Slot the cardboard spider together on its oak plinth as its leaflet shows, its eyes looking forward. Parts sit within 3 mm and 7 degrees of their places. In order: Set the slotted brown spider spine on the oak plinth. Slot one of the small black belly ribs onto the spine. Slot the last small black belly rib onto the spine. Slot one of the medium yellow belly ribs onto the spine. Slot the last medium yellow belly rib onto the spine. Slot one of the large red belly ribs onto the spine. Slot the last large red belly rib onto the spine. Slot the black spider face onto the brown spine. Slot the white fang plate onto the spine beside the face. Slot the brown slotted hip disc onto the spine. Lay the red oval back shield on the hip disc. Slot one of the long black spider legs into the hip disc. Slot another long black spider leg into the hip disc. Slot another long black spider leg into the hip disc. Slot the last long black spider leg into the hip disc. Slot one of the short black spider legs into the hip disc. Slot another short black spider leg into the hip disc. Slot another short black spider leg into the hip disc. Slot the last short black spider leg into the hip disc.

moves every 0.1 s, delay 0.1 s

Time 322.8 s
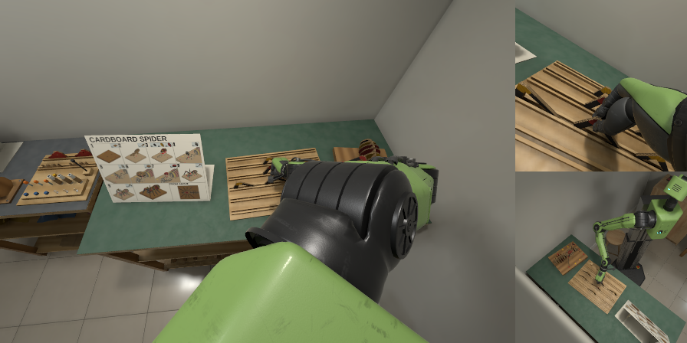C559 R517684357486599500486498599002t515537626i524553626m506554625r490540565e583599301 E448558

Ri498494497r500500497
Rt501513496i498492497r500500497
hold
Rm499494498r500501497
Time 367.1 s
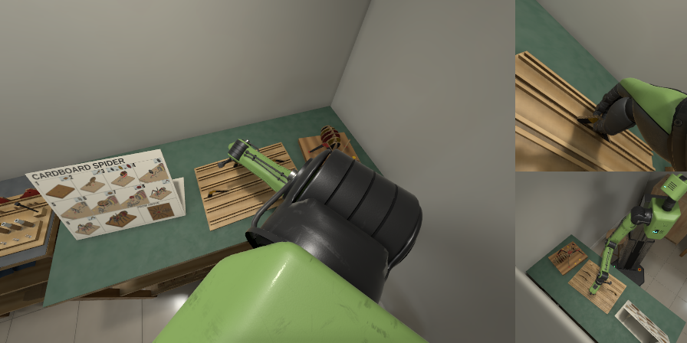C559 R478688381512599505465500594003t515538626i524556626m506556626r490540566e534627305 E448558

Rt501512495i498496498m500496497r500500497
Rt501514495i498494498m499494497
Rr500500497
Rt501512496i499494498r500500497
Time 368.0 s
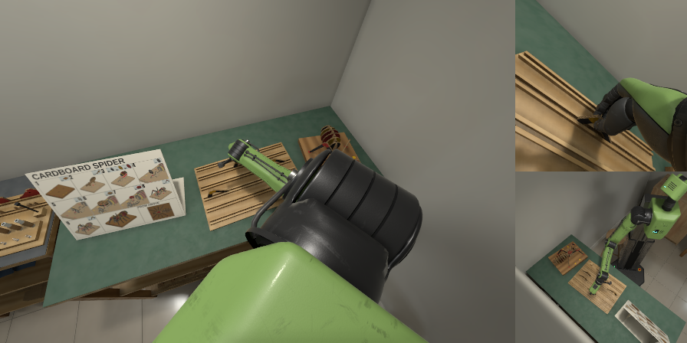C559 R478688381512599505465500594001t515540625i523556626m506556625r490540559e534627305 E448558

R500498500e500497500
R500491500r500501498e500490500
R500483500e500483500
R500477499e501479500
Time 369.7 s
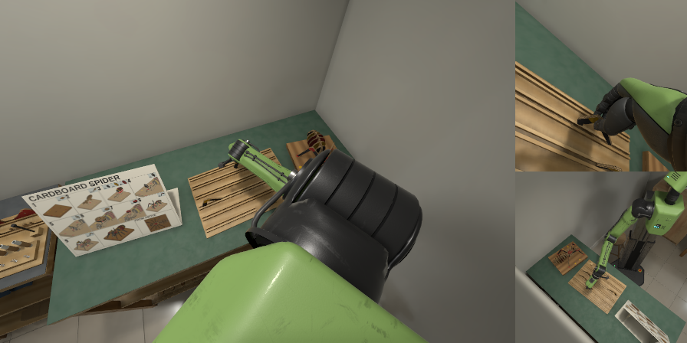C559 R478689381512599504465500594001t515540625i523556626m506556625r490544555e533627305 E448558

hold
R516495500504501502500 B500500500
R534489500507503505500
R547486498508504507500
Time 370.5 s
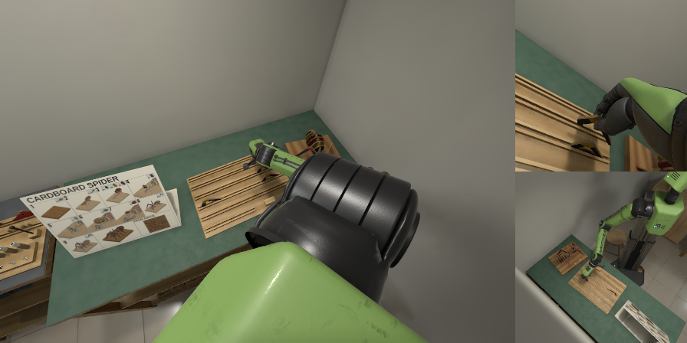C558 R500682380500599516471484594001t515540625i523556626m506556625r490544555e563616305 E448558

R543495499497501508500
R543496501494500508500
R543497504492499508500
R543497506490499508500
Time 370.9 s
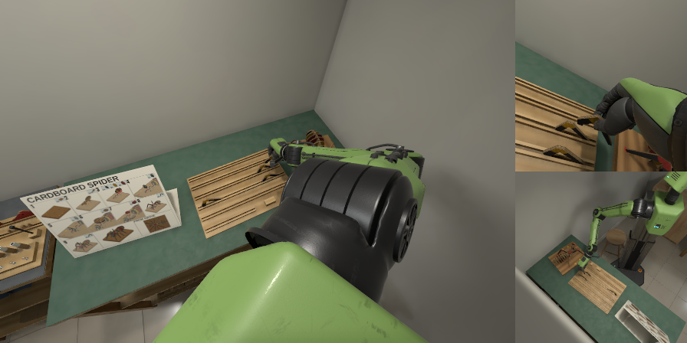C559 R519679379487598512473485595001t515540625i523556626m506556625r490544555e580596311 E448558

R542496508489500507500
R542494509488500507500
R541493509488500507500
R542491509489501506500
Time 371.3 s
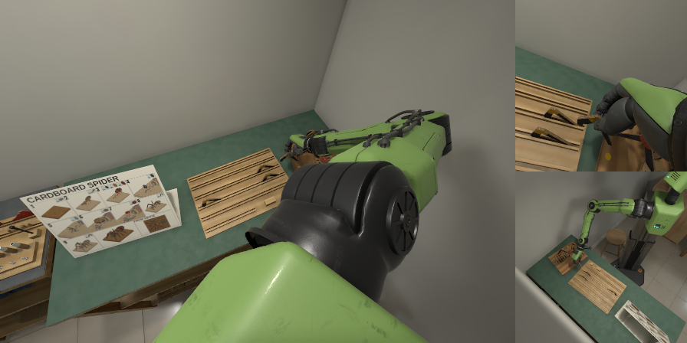C559 R537678382476597497473496596001t515540625i523556626m506556625r490544555e584579319 E448558

R543489508490502506500
R547486509491503505500
R550486509494505504500
R551490507498507503500
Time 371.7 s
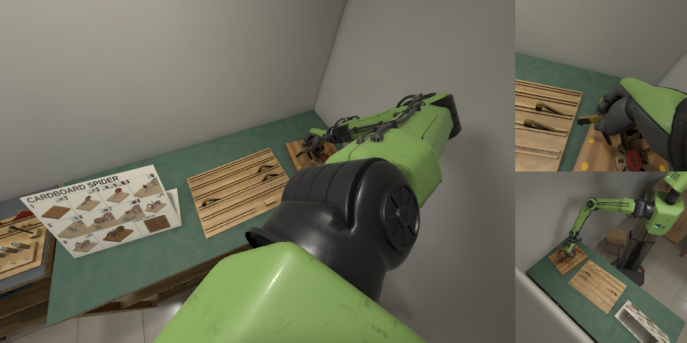C559 R556673385467593483476509597001t515540625i523556626m506556625r490544555e583573323 E448558

R552498504502510502500
R550508500505513501500
R548518495507515499500
R541525492507515498500
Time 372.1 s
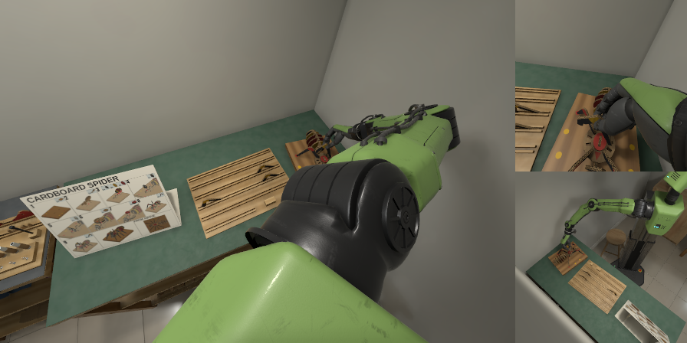C559 R578671388461591489490507599001t515540625i523556626m506556625r490544555e585578318 E448558

R532526492506514497500
R523523493504512497500
R516518494503509497500
R509511497502505498500
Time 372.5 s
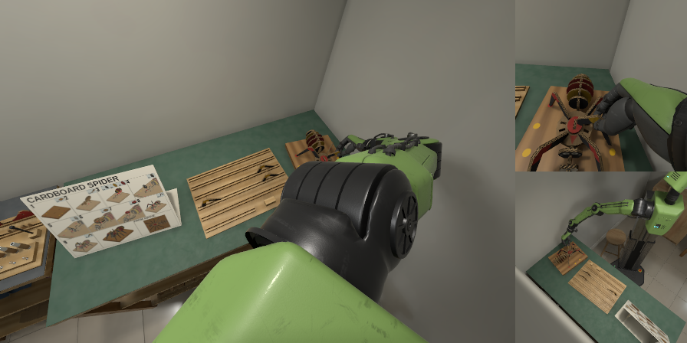C559 R593682385463593505510499599001t515540625i523556626m506556625r490544555e583591311 E448558

hold
R500500500
Rt501511496i499493497
hold
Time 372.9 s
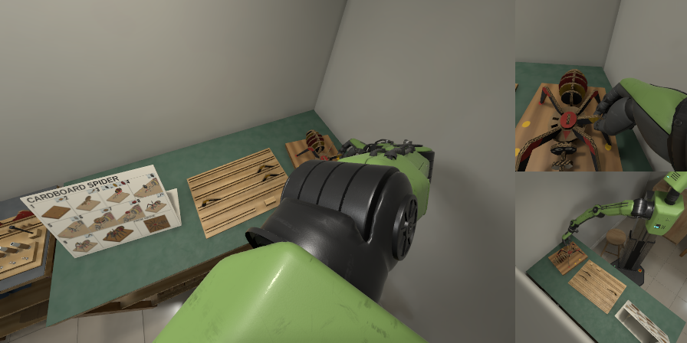C559 R595685384465593508515497599001t515540625i523556626m506556625r490544555e582594310 E448558

hold
hold
hold
R501499500499502499500
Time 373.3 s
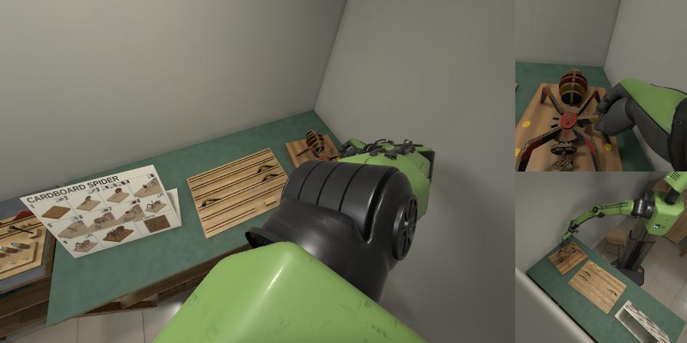C559 R595685384465593508515497599001t514539625i524555625m506556625r490544555e582594310 E448558

R501499501498503499500
hold
hold
hold
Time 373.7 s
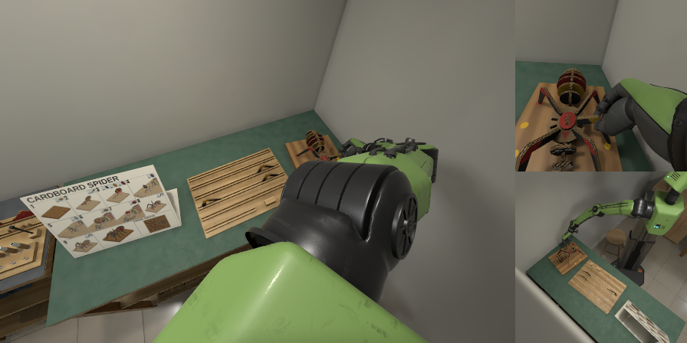C559 R596685384466594507517499599001t514539625i524555625m506556625r490544555e583593310 E448558

R500502500
R500507499e500507500
R500511499e500511500
R500510500e500510500
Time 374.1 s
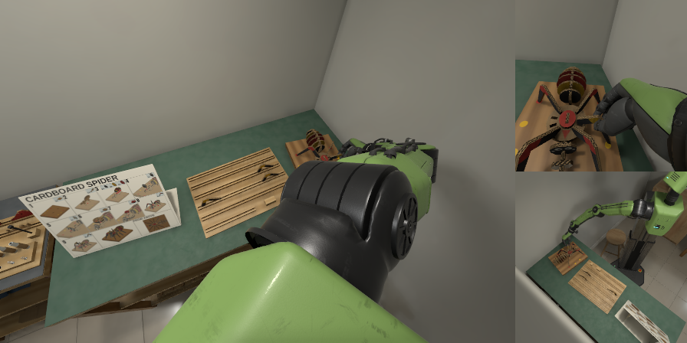C558 R596685384466594507517499599001t514539625i524555625m506556625r490544555e583592310 E448558

hold
hold
hold
hold
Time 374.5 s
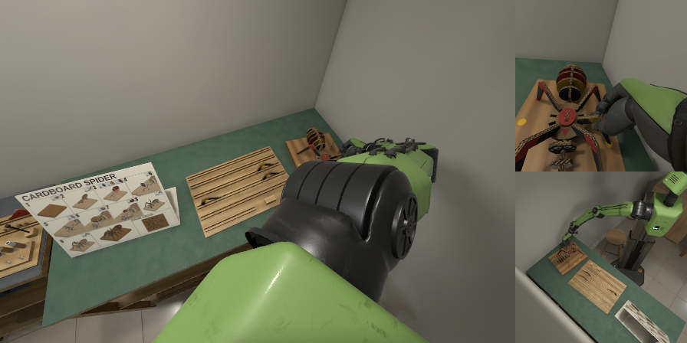C559 R596685384466594507517499599001t514539625i524555625m506556625r490544555e583593310 E448558

hold
hold
R500502500
R500505500e500505500
R500505500e500505500
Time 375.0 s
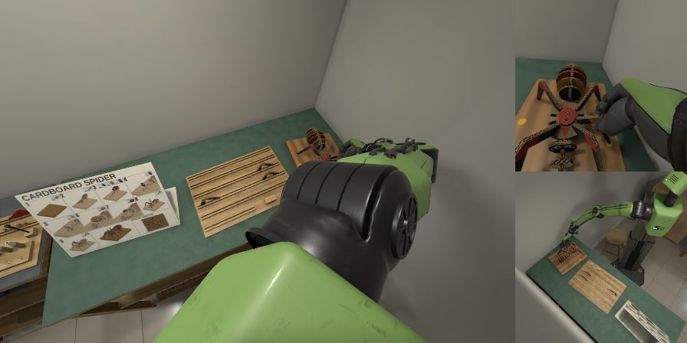C559 R596685384466594507517499599001t514539625i524555625m506556625r490544555e583593310 E448558

hold
hold
hold
Rt501510497i499495498m500496498
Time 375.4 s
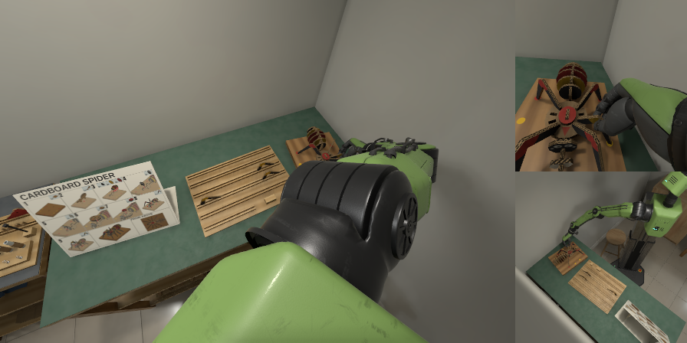C559 R596684384466594507517499599001t514539625i524555625m506556625r490544555e583593310 E448558

Rt500504499i500498499m500498499
Rt500499500i500501500m500501500
Rt500498500i500502500m500502500
Rt500497500i500503500m500503500
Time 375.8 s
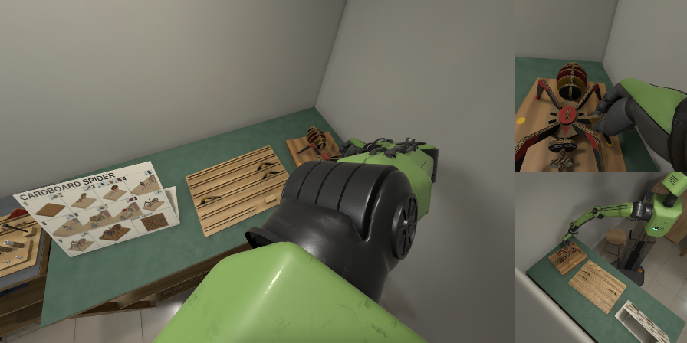C559 R596684384466594507517499599004t514538625i524557625m506557625r490544555e583593310 E448558

Rt500496500i500504500m500504500
Rt500492500i500506500m500506500r500498504
Rr500497506
Rr500498507
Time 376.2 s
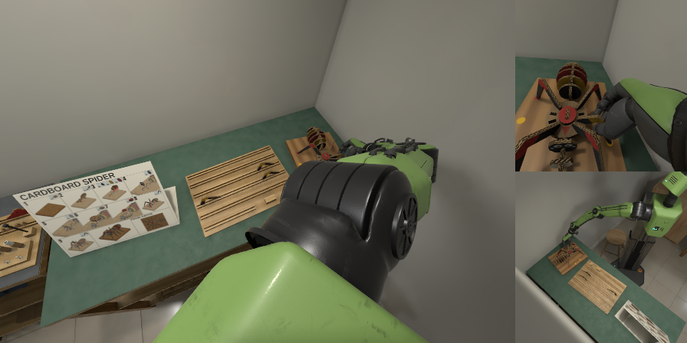C559 R596685384466594507517499599015t514532625i524562625m506562625r490542557e583593310 E448558

Rr500499506
Ri500501500r500500504
Rr500500503
hold
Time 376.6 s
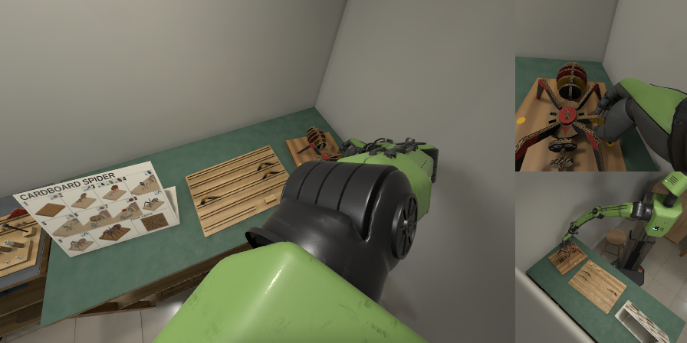C559 R596685384466594507517499599020t514529625i524564625m506564625r490541565e583593310 E448558

hold
R499499500
R499493500e500493500
R500487500e500486500
R500484499e500484500
R500490499e499489500
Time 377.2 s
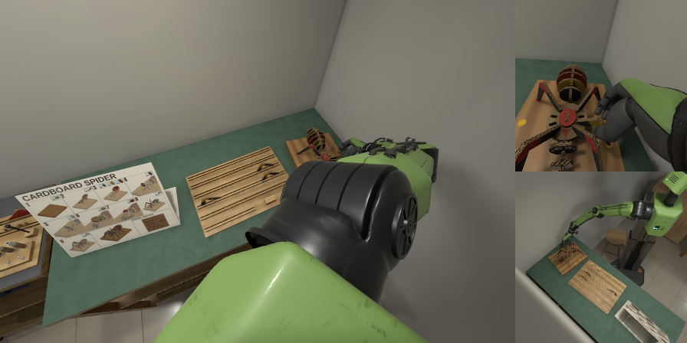C559 R596684385466594507517499599020t514529625i524564625m506564625r490541566e583593310 E448558

R500496499
hold
hold
hold
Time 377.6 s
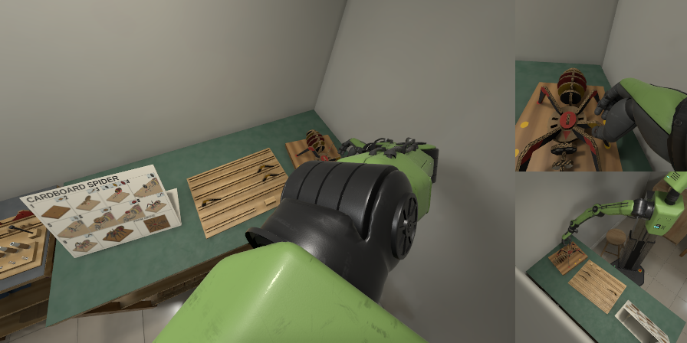C558 R596684384466594507517499599020t514529625i524564625m506564625r490541566e583593310 E448558

hold
R489496503499496497500
R477493505497492494500
R466494504496489492500
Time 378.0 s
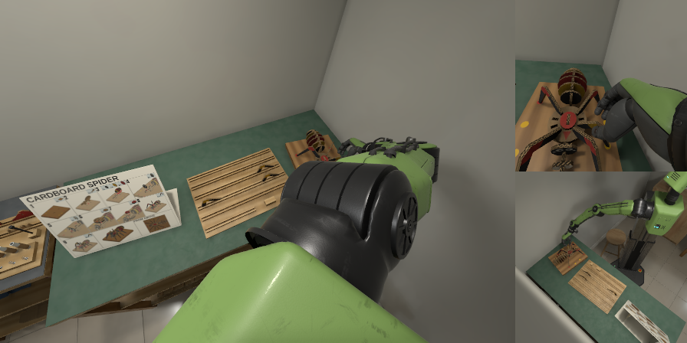C558 R594684385467594506515499599020t514529625i524564625m506564625r490541566e583591310 E448558

R459496499497487490500
R454498494497487489500
R450499490498488489500
R448501486500488490500
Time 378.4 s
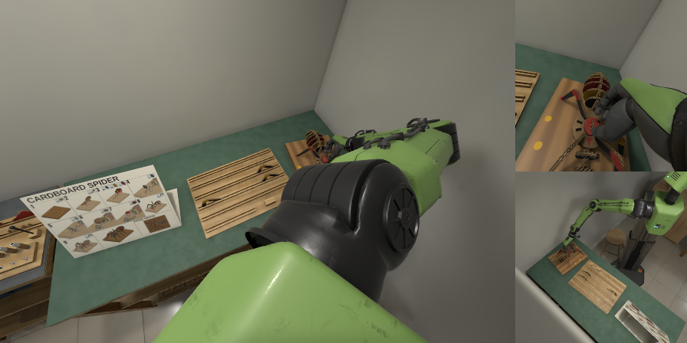C559 R578683385481598497497503600020t514529625i524564625m506564625r490541566e586580315 E448558

R448502484502489490500
R449502482504490490500
R450501481505491491500
R452501481506491492500
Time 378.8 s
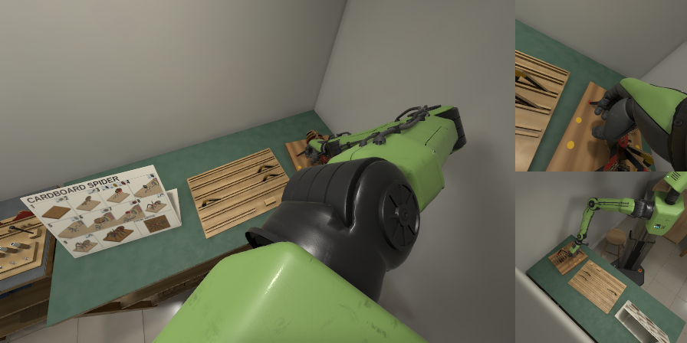C559 R557684378497600498481502598020t514529625i524564625m506564625r490541566e586577317 E448558

R454502483506492493500
R457504487505493494500
R459506490504494494500
R461507493503495494500
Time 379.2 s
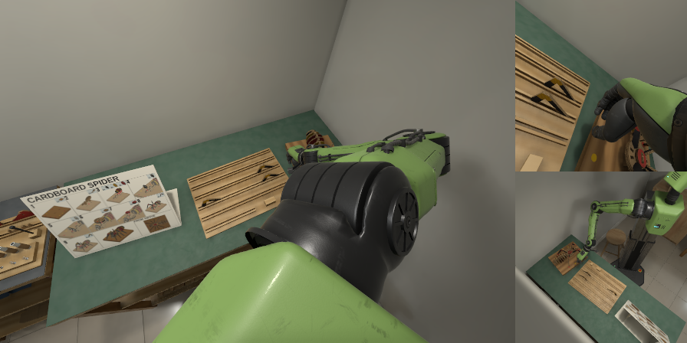C558 R537685372508599507470496595020t514529625i524564625m506564625r490541566e585589310 E448558

R461507495502495495500
R462508496501494495500
R466508497500495495500
R472507498499496496500
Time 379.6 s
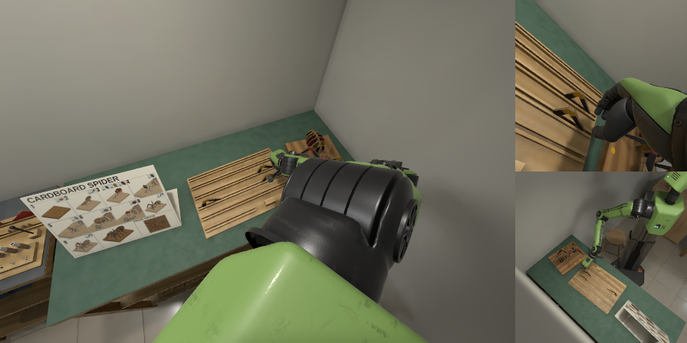C559 R520688369516598512462495592020t514529625i524564625m506564625r490541566e576607302 E448558

R479505499499497497500
R488503500500498498500
hold
hold
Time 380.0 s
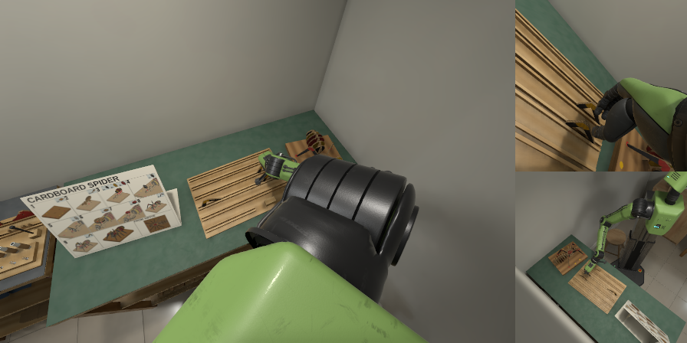C559 R511690369520597511458498591020t514529625i524564625m506564625r490541566e567616299 E448558

hold
hold
hold
R500503500e501504500
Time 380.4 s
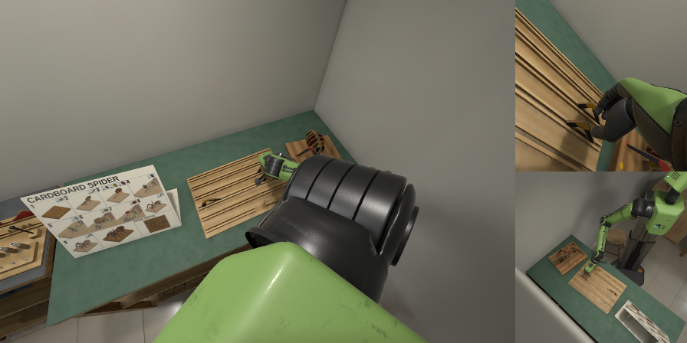C559 R511690369520597511457498590020t514529625i524564625m506564625r490541566e567616299 E448558

R500508500e501509500
R500510499e501510500
hold
hold
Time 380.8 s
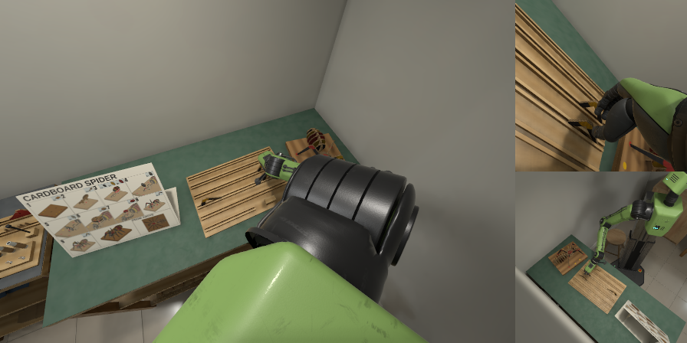C559 R511690369520597512457498590020t514529625i524564625m506564625r490541566e567615299 E448558

hold
hold
hold
R499511501499500500500
R499521501498500501500
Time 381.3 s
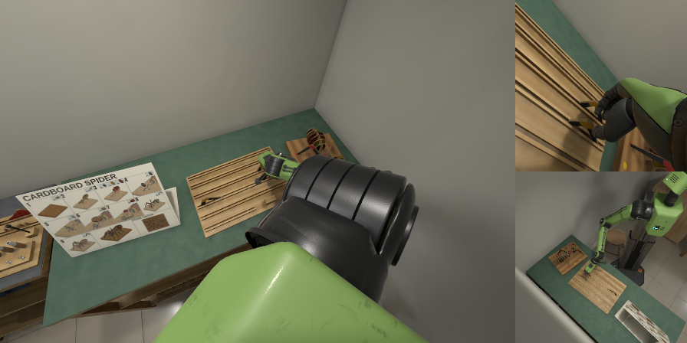C558 R511690369520597512457498590020t514529625i524564625m506564625r490541566e567616299 E448558

R499520501
R499514500
R499508500499500500500
hold
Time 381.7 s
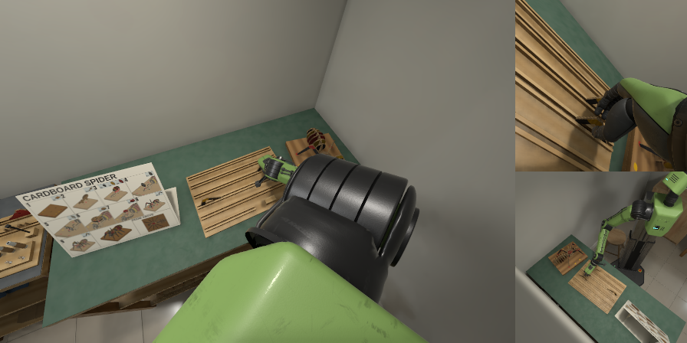C559 R511697369519598509457500590020t514529625i524564625m506564625r490541566e563620298 E448558

hold
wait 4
R501500501
hold
hold
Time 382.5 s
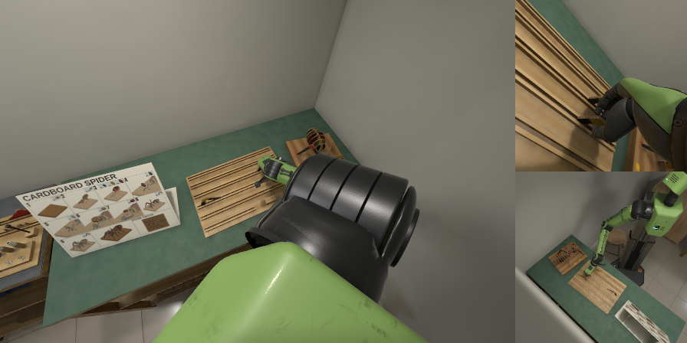C559 R511698369520598509458500591020t514529625i524564625m506564625r490541566e562620298 E448558

hold
Rt501506499i500496500m500496500
hold
Rt501506500i500496500m500495500
Ri500496500m500495500
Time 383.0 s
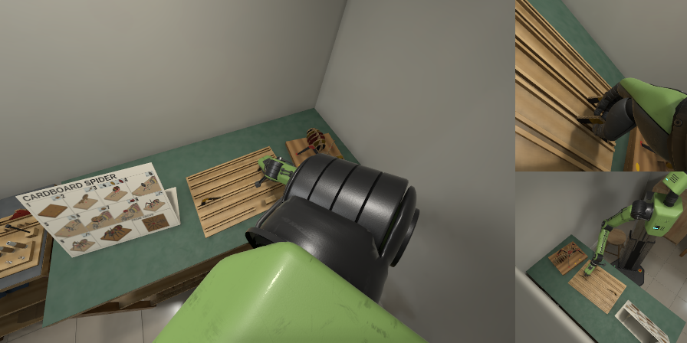C559 R511698369520598509458500591012t515534624i524561625m506561625r490541566e562620298 E448558

Rt500503500i500496500m500495500
Rt500504500i500496500m500495500
Rt500505500i500495500m500495500
Rt500499500i500495500m500500499
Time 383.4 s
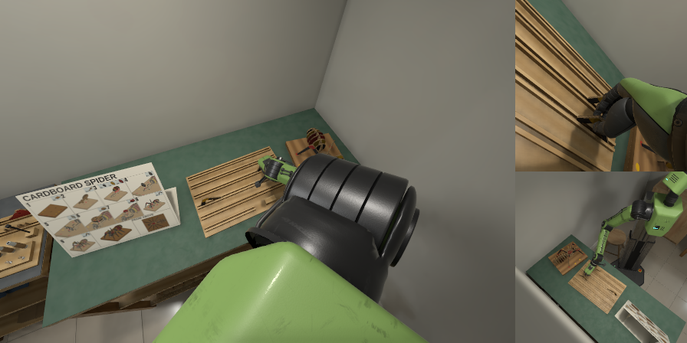C559 R511698369520598509458500591004t515537625i524556625m506556626r490541566e562620298 E448558

Rm500501499
R500500500500500500500t500507498i499499499m500497499
Rt501513497i499499499m500495499r500500498
Rt501516495i498497498m500493498r500500497
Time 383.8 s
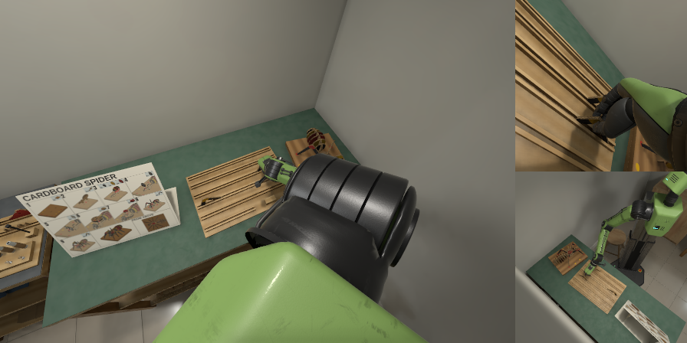C559 R511698369520598509458500591003t515537625i524554625m506555625r490541566e562620298 E448558

Rt501513496i499495498
Ri499494498r500500497
Rm499492497r500500497
hold
Rr500500497
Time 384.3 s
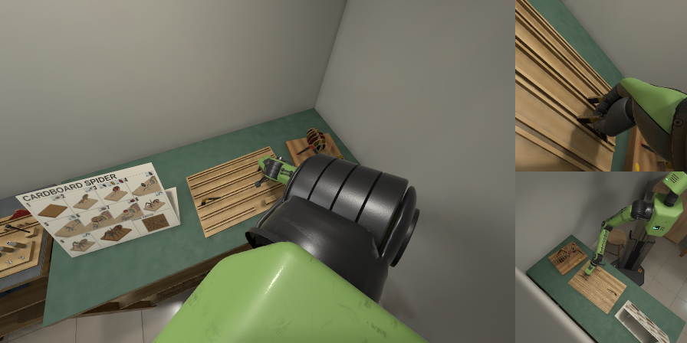C559 R511698369520598509458500591001t515538625i524555625m507555626r490541561e562620298 E448558

hold
hold
R500498499m499493496r500501498
R500492499e500492500
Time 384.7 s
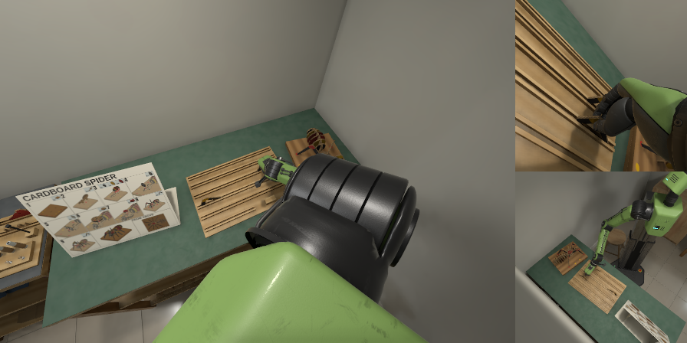C559 R511698369520598509458500591001t515538625i524555625m507554626r490541558e562620298 E448558

R500486500e499485500
R500486500r500501499e499485500
R500491500e499491500
R499497500
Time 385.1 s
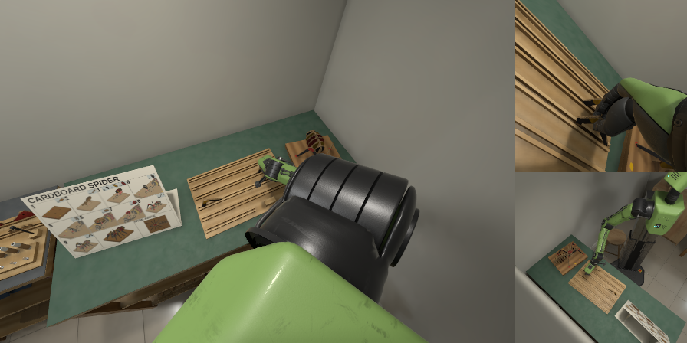C558 R511698369520598509458500591001t515538625i524555625m507554625r490542557e562620298 E448558

hold
hold
hold
R511488501502499502500
